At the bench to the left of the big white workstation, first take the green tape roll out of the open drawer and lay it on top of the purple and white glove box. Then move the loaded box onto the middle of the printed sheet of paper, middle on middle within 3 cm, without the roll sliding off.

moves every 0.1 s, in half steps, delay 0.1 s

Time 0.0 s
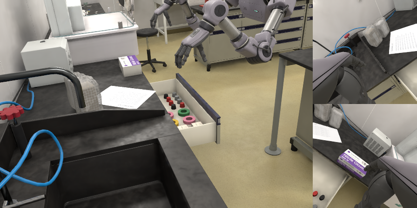C527 R502601728500600500403500477096t515488623i526605624m505606625r484606622l460602603e570618748 L528601534500600500597500524096t515512623i526395624m505394625r484394622l460398603e606607563

hold
B502504504
B508513516
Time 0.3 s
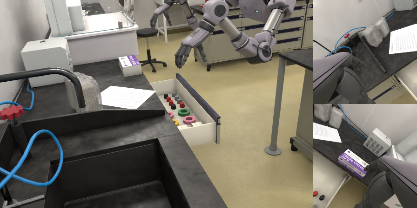C527 R502600727500600500403500476096t515488623i526605624m505606625r484606622l460602603e570618747 L528601534500600500597500524096t515512623i526395624m505394625r484394622l460398603e606607562

B515526531
B521538544
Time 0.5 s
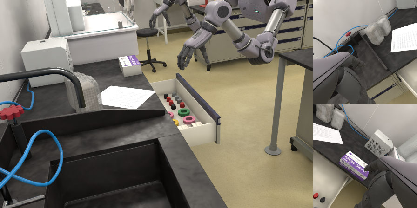C527 R498600716500600500404500472096t515488623i526605624m505606625r484606622l460602603e565618738 L533601524500600501596500528096t515512623i526395624m505394625r484394622l460398603e609607555

B524546553
B527551559
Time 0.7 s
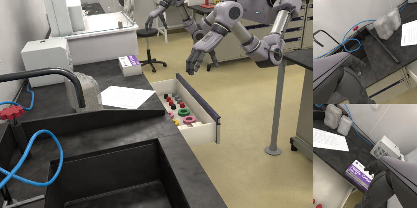C527 R492600692500600500407500465096t515488623i526605624m505606625r484606622l460602603e557618720 L542601503500600500593500536096t515512623i526395624m505394625r484394622l460398603e616607541

B527552560
B526551558
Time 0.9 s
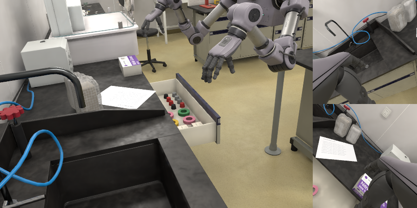C527 R487600665500600500410500456096t515488623i526605624m505606625r484606622l460602603e549618699 L555601482500600500590500544096t515512623i526395624m505394625r484394622l460398603e625607526

B522543549
B518533539
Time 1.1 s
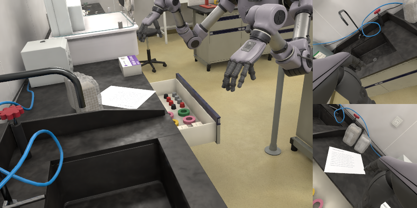C527 R486601641500600500414500449096t515488623i526605624m505606625r484606622l460602603e545618680 L567600463500600500586500551096t515512623i526395624m505394625r484394622l460398603e633607514

B511520524
B504507509
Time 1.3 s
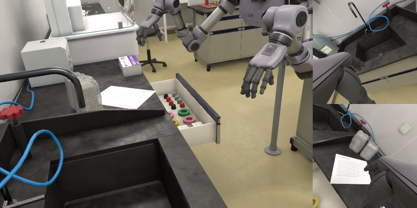C527 R486601628500600500416500446096t515488623i526605624m505606625r484606622l460602603e543618670 L574600454500600500584500555096t515512623i526395624m505394625r484394622l460398603e638607508

hold
hold
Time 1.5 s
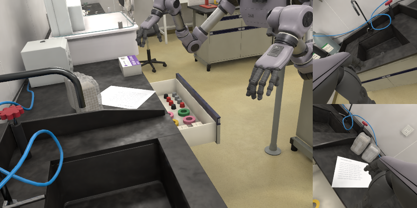C527 R486601629500600500416500445096t515488623i526605624m505606625r484606622l460602603e543618670 L575601455500600500584500555096t515512623i526395624m505394625r484394622l460398603e639607508

hold
hold
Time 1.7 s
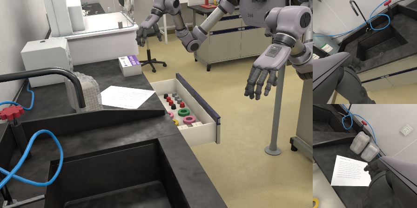C527 R485600630500600500416500446096t515488623i526605624m505606625r484606622l460602603e543618671 L574601456500600500584500555096t515512623i526395624m505394625r484394622l460398603e638607508

hold
hold
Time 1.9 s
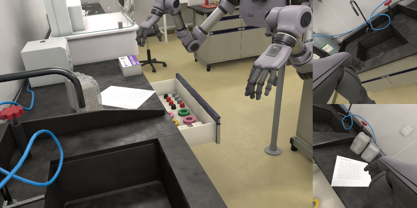C527 R485601629500600500416500446096t515488623i526605624m505606625r484606622l460602603e543618671 L574601455500600500584500555096t515512623i526395624m505394625r484394622l460398603e638607508

R505510504500492500500
R513520506500484500500r500499500l500499500
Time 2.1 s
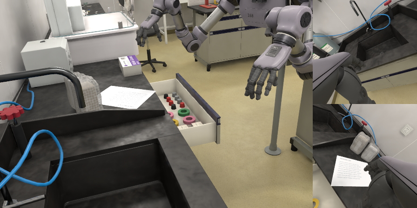C527 R486601629500600500417500444096t515488623i526605624m505606625r484606622l460602603e543618673 L574601455500600500584500555096t515512623i526395624m505394625r484394622l460398603e638607508

R521532510500476500500t500505501i500498501m500499500
R527538511500470500500t500501500i500499500r500499500
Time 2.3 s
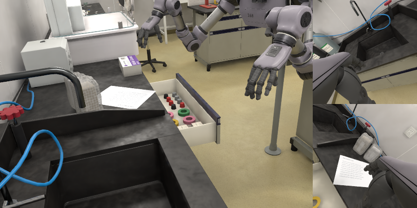C527 R488605630500600500423500437096t515489623i526605625m505606625r484605622l461601603e545619681 L574601455500600500584500555096t515512623i526395624m505394625r484394622l460398603e638607508

R528542510500468500500t500504501i500497501m500497500
R531546511499464498500t500499500i500499500m500498500r500499500l501498502
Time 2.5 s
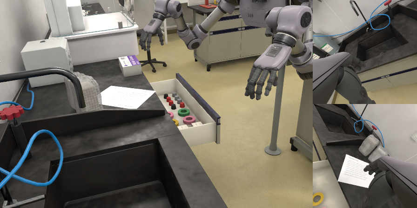C527 R491609632499600501431500428096t515491624i526604625m505605625r484605622l460601603e548618691 L574601455500600500584500555096t515512623i526395624m505394625r484394622l460398603e638607508

R531546511499464498500i500500501
R532546512499464498500t500499500r500499500
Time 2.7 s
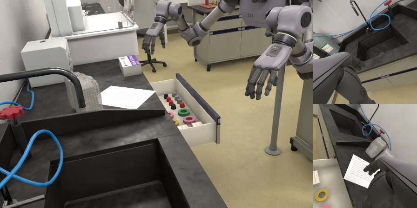C527 R495614633500600501441501419096t515490624i526603625m505604625r484604622l461600604e550615702 L574601455500600500584500555096t515512623i526395624m505394625r484394622l460398603e638607508

R531546511497464499500l500501500
R531544511497464499500t500501500i500499500m500499500r500499500l500501500
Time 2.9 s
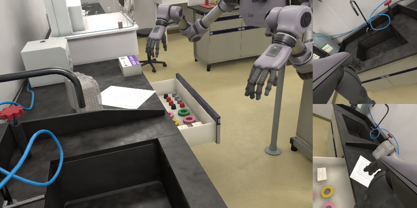C527 R498619634500600500453500412096t515490624i526602626m505604625r484604622l461599605e553610711 L574601455500600500584500555096t515512623i526395624m505394625r484394622l460398603e638607508

R532544512500464500500
R529546512500464500500t500501500m500499500r500499500
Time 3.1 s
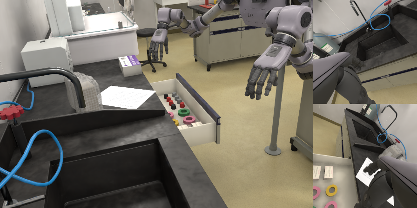C527 R501624635500600501465500406095t515491624i525599626m505603625r484603622l461599605e555606718 L574601456500600500584500555096t515512623i526395624m505394625r484394622l460398603e638607508

R529546512499464498500m500499500
R529546512499466498500i500503499m500499500r500499500l500499500
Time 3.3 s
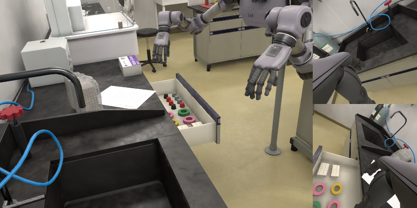C527 R505629636500600500478500402094t515492624i525598627m505603625r484603622l461600604e556603722 L574601455500600500584500555096t515512623i526395624m505394625r484394622l460398603e638607508

R530546513498466501500m500499500
R531546511498464501500t500501501i500504499m500499500r500499500l500502499
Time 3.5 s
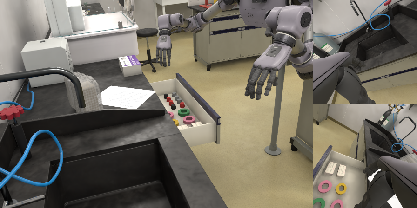C527 R508634638500600500491500400093t515492624i525598627m505602625r484602622l461598605e558602724 L574601455500600500584500555096t515512623i526395624m505394625r484394622l460398603e638607508

R531544511500464500500i500503499m500499500r500499500l500500501
R531546511501464497500i500504499m500498500r500499500
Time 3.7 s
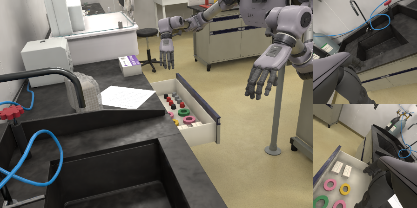C527 R511639639499600500505500400094t515492624i525600626m505602625r484602622l461600604e559603725 L574601455500600500584500555096t515512623i526395624m505394625r484394622l460398603e638607508

R532546512501464497500m500499500r500499500
R531546511500464500500t500506501i500499500m500498500r500498500l500499500
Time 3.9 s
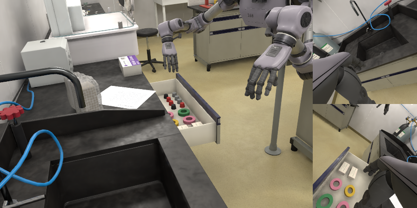C527 R515644640500600500519500402094t515493625i526602626m505601625r484601622l461597606e561605724 L574601455500600500584500555096t515512623i526395624m505394625r484394622l460398603e638607508

R529548512500464500500t500501500i500500499m500499500r500499500
R529552512500466500500i500498500m500499500r500499500
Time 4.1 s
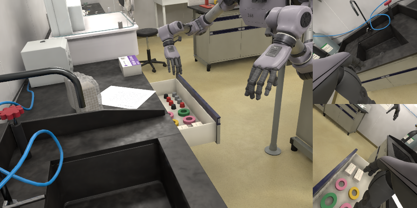C527 R518649642500600500532500405089t515496625i525600626m505600625r484600622l462595607e563609722 L574601455500600500584500555096t515512623i526395624m505394625r484394622l460398603e638607508

R529564512500466500500t500503500m500498500
R529578512500468500500t500500499i500498500m500499500r500499500l499503499
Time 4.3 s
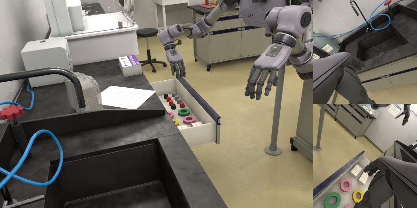C527 R521656643500600500544500410089t515496625i525600626m505599625r484600622l462594607e566614719 L574601456500600500584500555096t515512623i526395624m505394625r484394622l460398603e638607508

R522590507502476499500t500502500i500498500m500499500
R511598502503486501500t499498500i500499500r500499500l500502499
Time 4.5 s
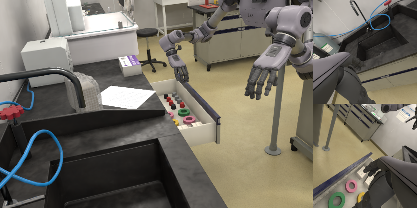C527 R524666644500600500552500415087t515497624i525598625m505599625r485599622l462596606e571621713 L574601455500600500584500555096t515512623i526395624m505394625r484394622l460398603e638607508

R504602499r500499500
R503604501t500499500i500499500m500499500r500498500
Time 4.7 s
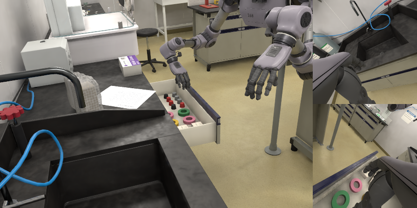C527 R524677644500600500555500416088t515495625i525598626m505598625r485599622l461596606e576628706 L574601455500600500584500555096t515512623i526395624m505394625r484394622l460398603e638607508

R501598502t500504500i500498500r500499500l500499500
R500592500t500500499i500499500m500499500r500499500l499502499
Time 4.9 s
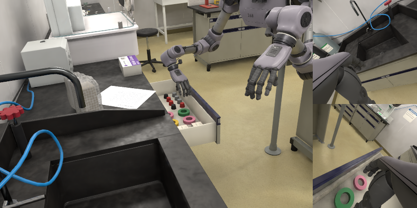C527 R525688644500600500554500416086t515497625i525597626m505598625r485598622l462596606e578631700 L574601455500600500584500555096t515512623i526395624m505394625r484394622l460398603e638607508

R500576500t500501500i500499500m500498500l500501500
R500554500t500499500m500499500l500499501
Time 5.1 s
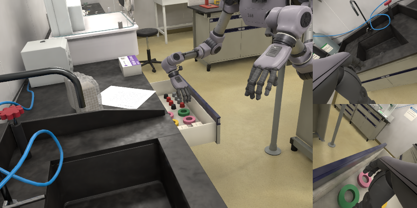C527 R525697644500600500554500416085t515497624i525596626m505597625r485597622l461598605e580634695 L574601455500600500584500555096t515512623i526395624m505394625r484394622l460398603e638607508

R498528501
R498508501i500501500
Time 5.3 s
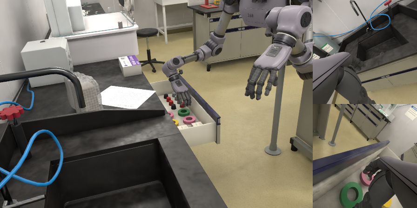C527 R525701644500600500554500416084t515497625i525596626m505596625r485597622l462596606e580635693 L574601455500600500584500555096t515512623i526395624m505394625r484394622l460398603e638607508

hold
hold
R500524500
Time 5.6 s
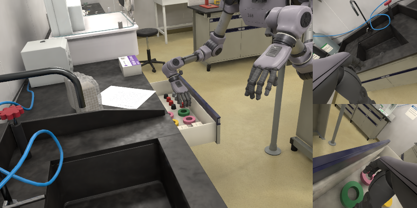C527 R524701644500600500554500416085t515497625i525597626m505596625r485597622l462595607e580635693 L574601455500600500584500555096t515512623i526395624m505394625r484394622l460398603e638607508

R500550500
R502562499
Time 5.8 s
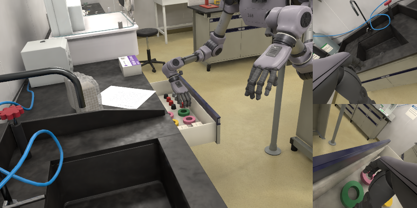C527 R524704644500600500554500416085t515497625i525597626m505596625r485597622l462595607e580635691 L574601456500600500584500555096t515512623i526395624m505394625r484394622l460398603e638607508

R502560499
R500548500
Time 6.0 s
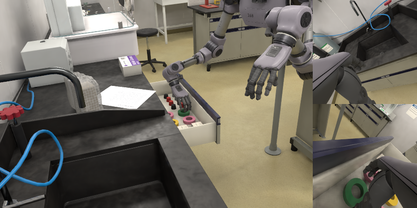C527 R525711644500600500554500416085t515497625i525597626m505596625r485597622l462595607e579636687 L574601455500600500584500555096t515512623i526395624m505394625r484394622l460398603e638607508

R500532500
R500516500
